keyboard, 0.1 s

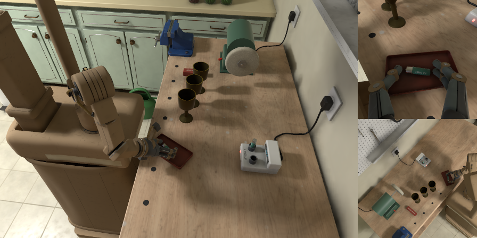R -44 713 520, 58 64 50, 71 -10 -69, 58, tips 0 -37 123, 10 35 123, -10 37 123. Camera 740, 0 74 67, 100 0 0

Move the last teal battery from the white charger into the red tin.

> r6 e1
